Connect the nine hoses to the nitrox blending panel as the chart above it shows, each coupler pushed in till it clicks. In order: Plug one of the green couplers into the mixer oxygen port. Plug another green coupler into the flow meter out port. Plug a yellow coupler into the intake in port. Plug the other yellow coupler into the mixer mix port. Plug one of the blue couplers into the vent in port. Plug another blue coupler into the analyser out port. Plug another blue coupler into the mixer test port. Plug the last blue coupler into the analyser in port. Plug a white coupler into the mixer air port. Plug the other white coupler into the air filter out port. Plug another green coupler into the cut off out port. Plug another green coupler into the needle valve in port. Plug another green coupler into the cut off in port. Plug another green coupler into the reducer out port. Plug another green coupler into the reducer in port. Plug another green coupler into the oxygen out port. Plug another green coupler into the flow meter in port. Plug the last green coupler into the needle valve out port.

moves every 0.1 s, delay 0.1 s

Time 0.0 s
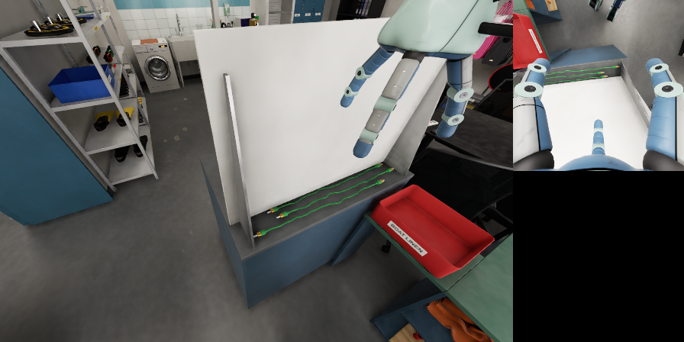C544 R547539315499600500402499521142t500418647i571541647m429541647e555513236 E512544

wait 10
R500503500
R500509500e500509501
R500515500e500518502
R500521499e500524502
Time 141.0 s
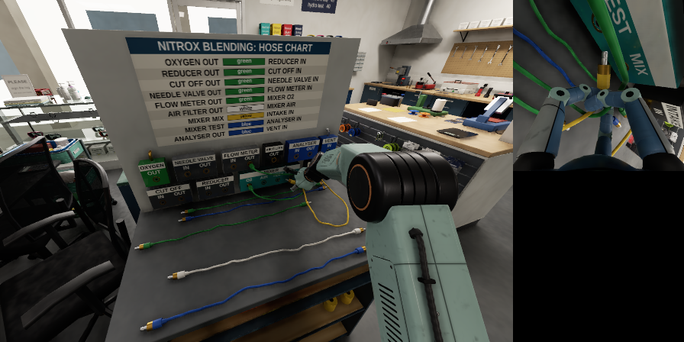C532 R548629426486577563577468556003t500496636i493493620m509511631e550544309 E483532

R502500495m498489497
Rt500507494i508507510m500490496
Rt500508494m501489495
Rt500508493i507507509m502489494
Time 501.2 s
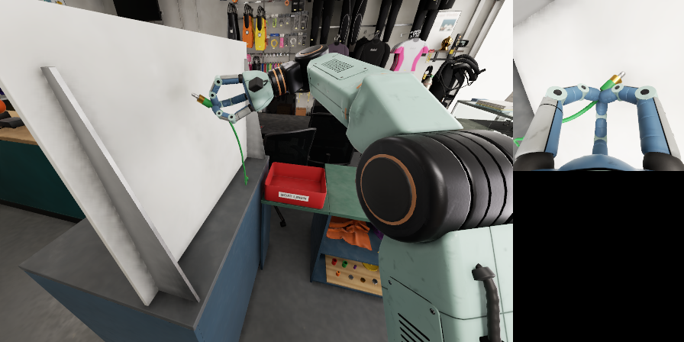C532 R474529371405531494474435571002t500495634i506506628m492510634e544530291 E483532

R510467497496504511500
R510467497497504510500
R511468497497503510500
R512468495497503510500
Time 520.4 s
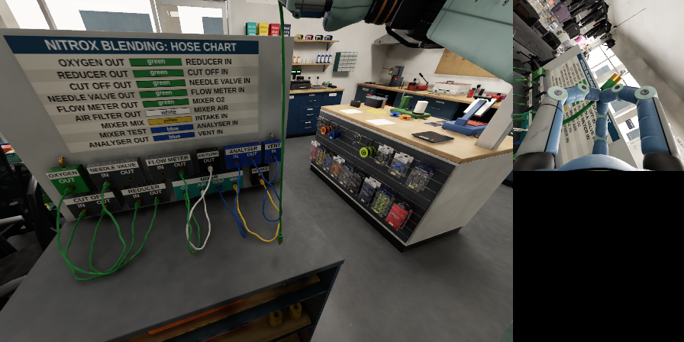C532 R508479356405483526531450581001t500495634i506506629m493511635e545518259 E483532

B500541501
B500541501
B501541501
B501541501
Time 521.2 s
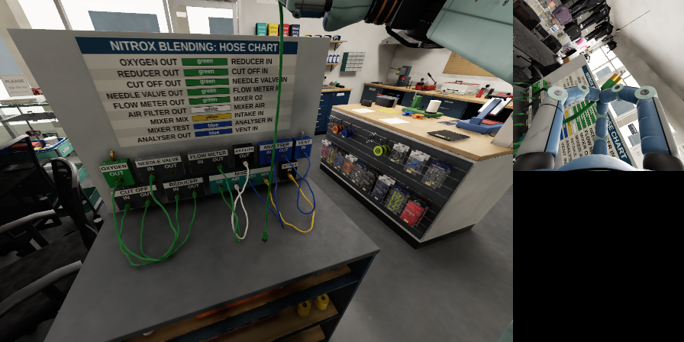C532 R508479356405483526531450581001t500495634i506506629m493511635e545518259 E483532

B501538501
B501537501
B500536501
B500536501
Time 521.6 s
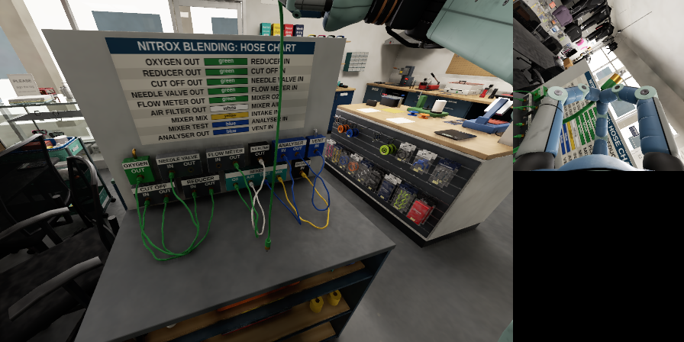C532 R508479356405483526531450581001t500495634i506506629m493511635e545518259 E483532

B501534500
B501533500
B501532501
B501531501
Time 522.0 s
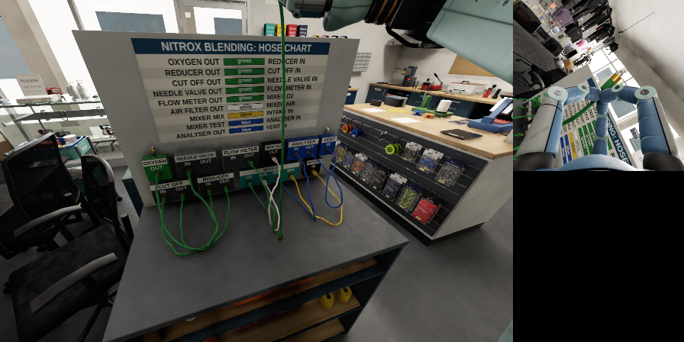C532 R508479356405483526531450581001t500495634i506506629m493511635e545518259 E483532

B501530501
B500529500
B500528500
B500526500
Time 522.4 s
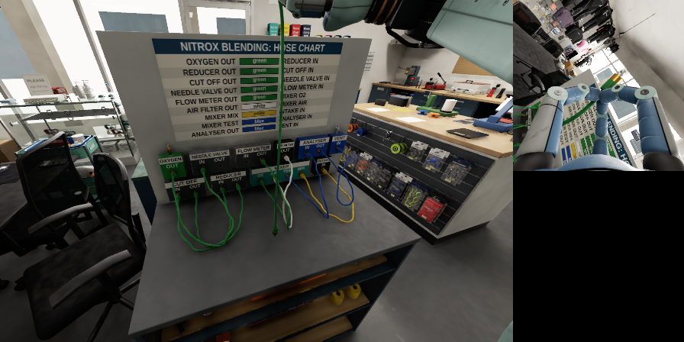C532 R508479356405483526531450581001t500495634i506506629m493511635e546518259 E483532

B501525501
B501524501
B501522501
B500520500
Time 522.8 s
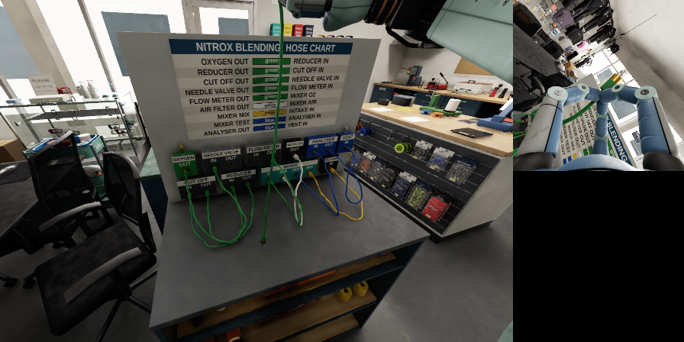C532 R508479356405483526531450581001t500495634i506506629m493511635e547518260 E483532

B500519500
B500518500
B500516500
B500514500
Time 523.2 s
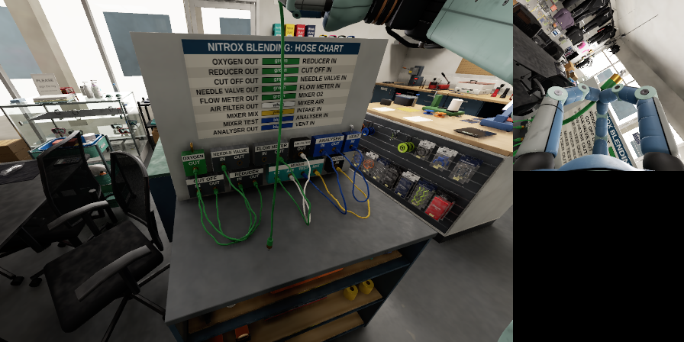C532 R508479356405483526531450581001t500495634i506506629m493511635e547518260 E483532

B501512501
B501510501
B500509500
B500508500
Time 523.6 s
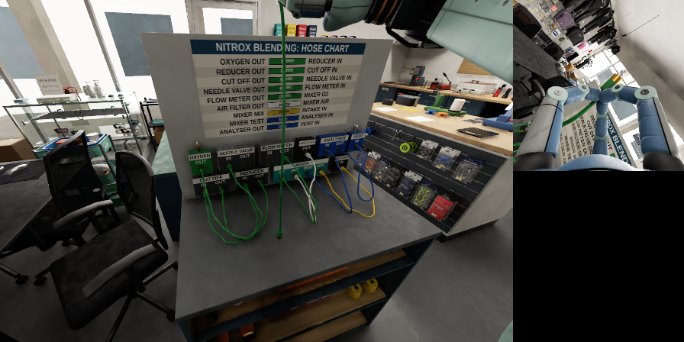C532 R508479356405483526531450581001t500495634i506506629m493511635e547518260 E483532

B500506500
B500504500
hold
hold
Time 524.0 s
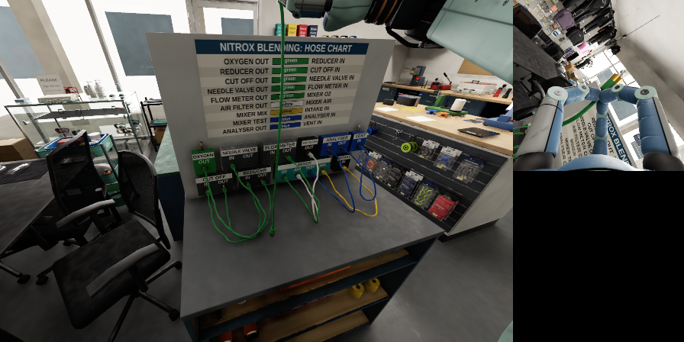C532 R508479356405483526531450581001t500495634i506506629m493511635e547518260 E483532

hold
hold
hold
hold
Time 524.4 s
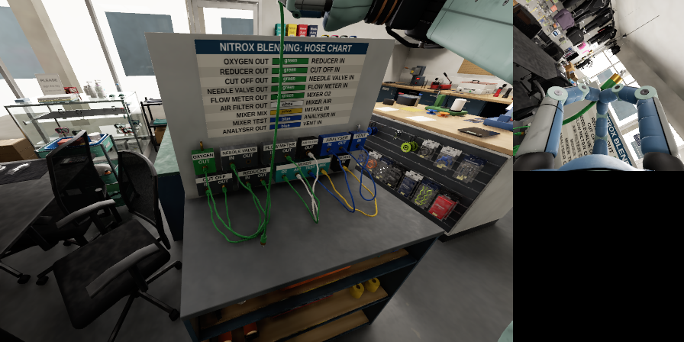C532 R508479356405483526531450581001t500495634i506506629m493511634e547518260 E483532

hold
hold
hold
hold
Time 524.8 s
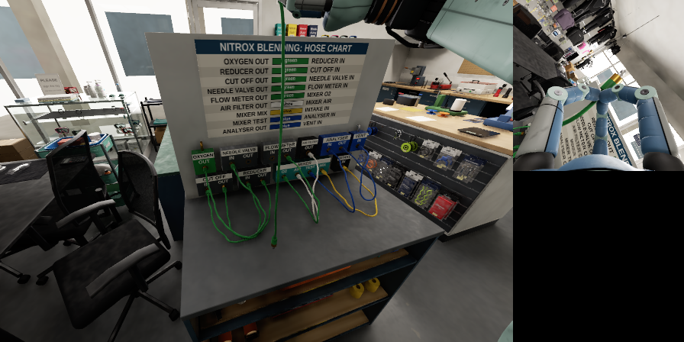C532 R508479356405483526531450581001t500495634i506506629m493511634e547518260 E483532

hold
hold
hold
hold
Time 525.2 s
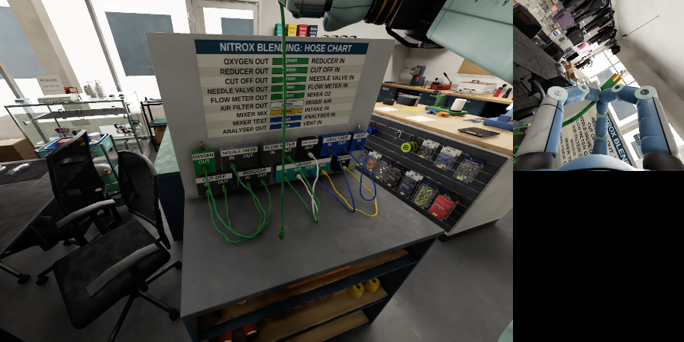C532 R508479356405483526531450581001t500495634i506506629m493511634e547518260 E483532

hold
hold
hold
hold
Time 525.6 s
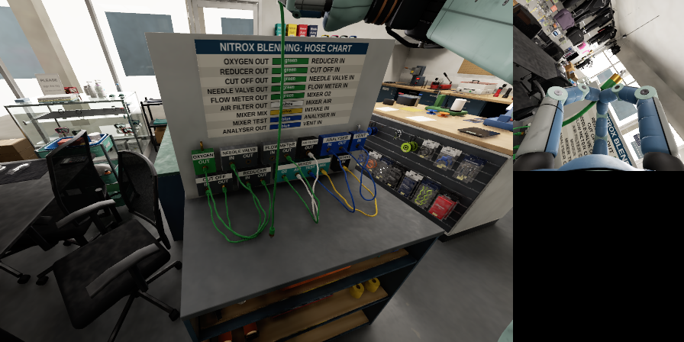C532 R508479356405483526531450581001t500495634i506506629m493511634e547518260 E483532

hold
hold
hold
hold
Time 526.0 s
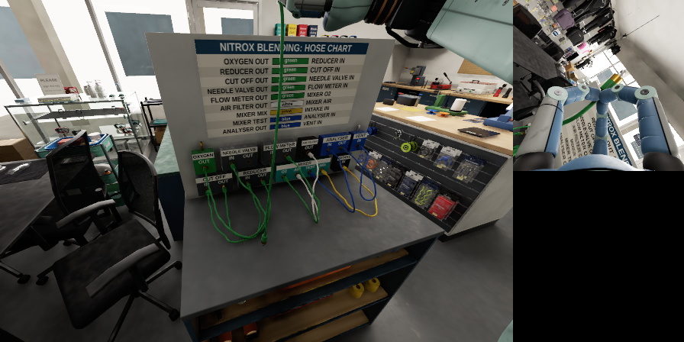C532 R508479356405483526531450581001t500495634i506506629m493511634e547518260 E483532

hold
hold
hold
hold
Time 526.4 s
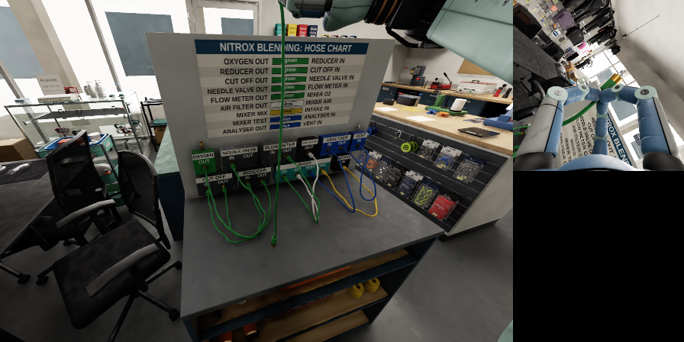C532 R508479356405483526531450581001t500495634i506506629m493511634e547518260 E483532

hold
hold
hold
hold
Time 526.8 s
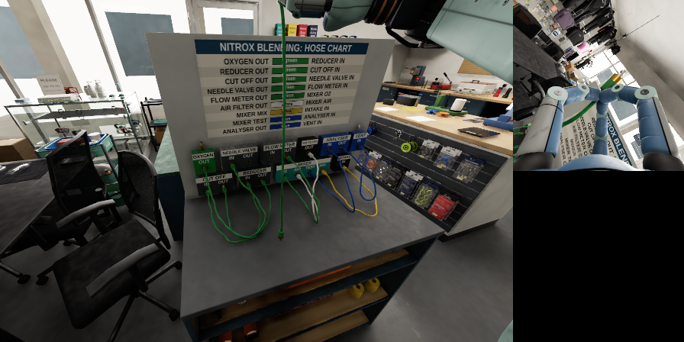C532 R508479356405483526531450581001t500495634i506506629m493511634e547518260 E483532

hold
hold
hold
hold
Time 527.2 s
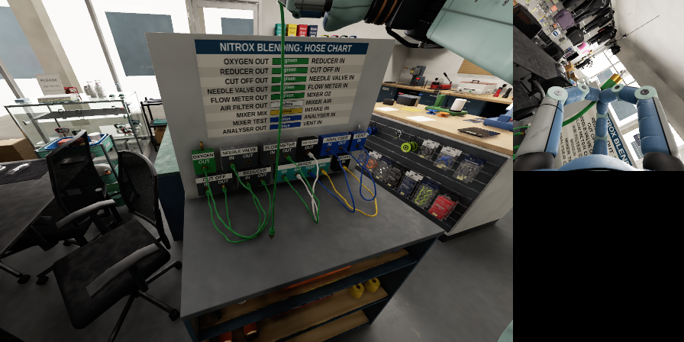C532 R508479356405483526531450581001t500495634i506506629m493511634e547518260 E483532

hold
hold
hold
hold
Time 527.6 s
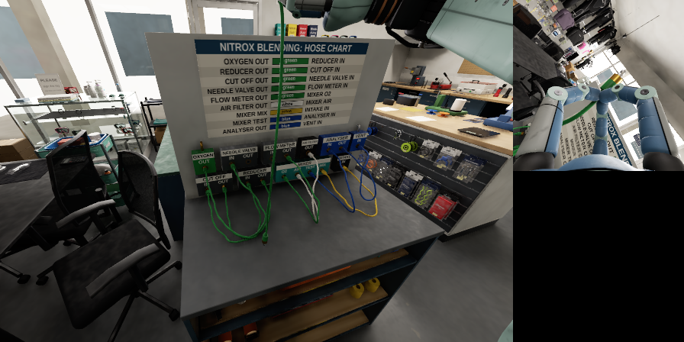C532 R508479356405483526531450581001t500495634i506506629m493511634e547518260 E483532

hold
hold
hold
hold
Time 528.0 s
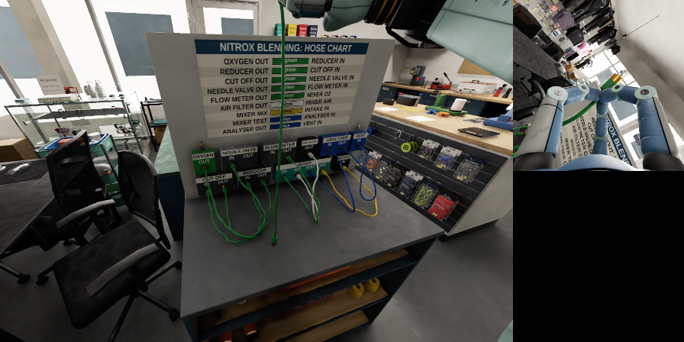C532 R508479356405483526531450581001t500495634i506506629m493511634e547518260 E483532

hold
hold
hold
hold
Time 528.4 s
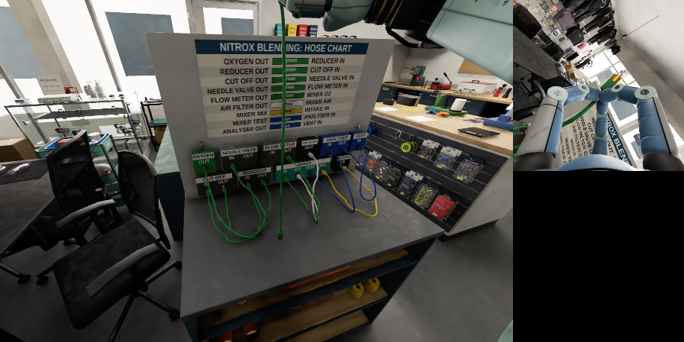C532 R508479356405483526531450581001t500495634i506506629m493511634e547518260 E483532

hold
hold
hold
hold
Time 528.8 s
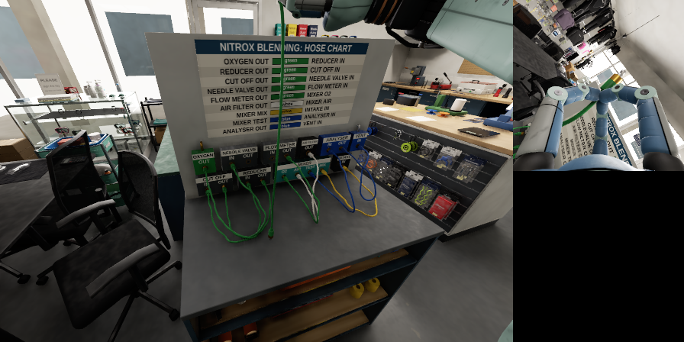C532 R508479356405483526531450581001t500495634i506506629m493511634e547518260 E483532

hold
hold
hold
hold
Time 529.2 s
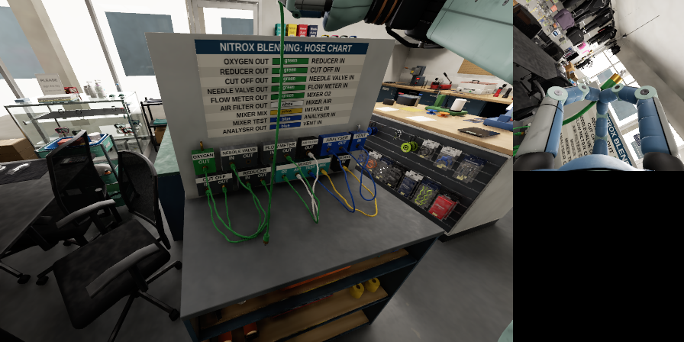C532 R508479356405483526531450581001t500495634i506506629m493511634e547518260 E483532

hold
hold
hold
R502500500
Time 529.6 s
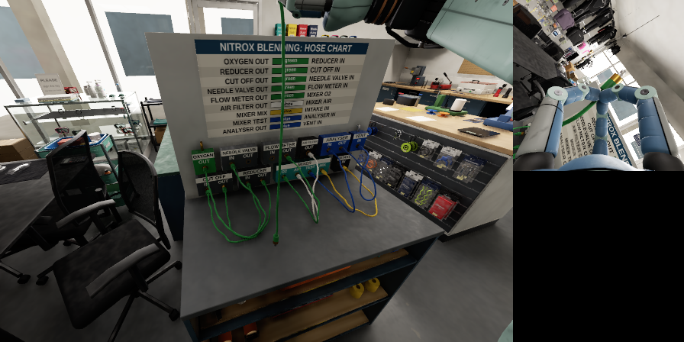C532 R508479356405483526531450581001t500495634i506506629m493511634e547518260 E483532

R510500499500501499500
R521501499499502499500
R533504498499503498500
R542508499499504496500
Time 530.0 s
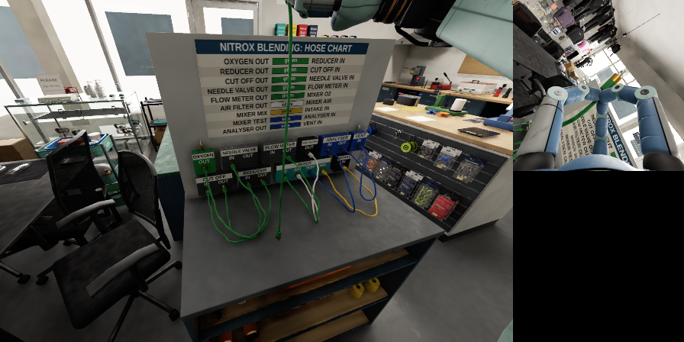C532 R515479355405484528533451581001t500495634i506506629m493511634e547518260 E483532

R545516502497505492500
R544525505495506489500
R540533508494507486500
R534536509493508485500
